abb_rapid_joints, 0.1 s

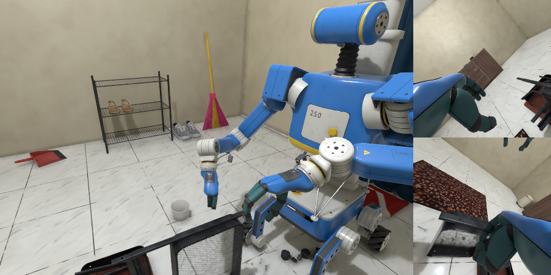R joints 17 30 -16 105 51 -78 -22, 520 -152 392, -5 0 -100, 62 78 -3, 0, tips 17 35 106, 19 54 108, 7 45 64. L joints 63 71 -67 124 26 -50 74, 601 128 595, 40 -13 -91, -86 28 -42, 50, tips 15 -15 124, 22 -79 125, 4 -80 125. Torso joints 186. Base. Camera 956 411 983, -54 -74 -40, -81 59 0
T_ROB_R: MoveAbsJ [16.8,30.3,-16.4,105.1,51.2,-77.6,-21.6], vmax, fine, tool0;
T_ROB_R: g_MoveTo 0.0;
T_ROB_R: Set_thumb [17.4,34.6,106.3];
T_ROB_R: Set_index [19.1,54.1,107.9];
T_ROB_R: Set_middle [6.5,44.9,64.4];
T_ROB_L: MoveAbsJ [63.4,71.0,-67.0,124.2,26.2,-50.4,74.1], vmax, fine, tool0;
T_ROB_L: g_MoveTo 49.8;
T_ROB_L: Set_thumb [15.2,-14.5,124.0];
T_ROB_L: Set_index [21.5,-78.9,125.2];
T_ROB_L: Set_middle [4.2,-79.7,124.9];
Set_torso [185.6];
Set_base [0.0,0.0,0.0];

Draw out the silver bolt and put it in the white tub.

T_ROB_R: MoveAbsJ [13.9,30.2,-14.1,104.7,45.8,-74.8,-15.3], vmax, fine, tool0;
T_ROB_R: g_MoveTo 0.4;
T_ROB_R: Set_thumb [17.6,38.5,104.4];
T_ROB_R: Set_index [18.9,50.7,106.6];
T_ROB_R: Set_middle [6.6,44.9,64.3];
T_ROB_L: MoveAbsJ [63.4,70.8,-67.0,124.2,26.1,-50.5,74.1], vmax, fine, tool0;
T_ROB_L: Set_thumb [15.7,-15.1,124.0];
T_ROB_L: Set_index [21.6,-79.1,125.2];
T_ROB_L: Set_middle [4.2,-79.6,124.9];
Set_base [-0.1,0.1,0.0];
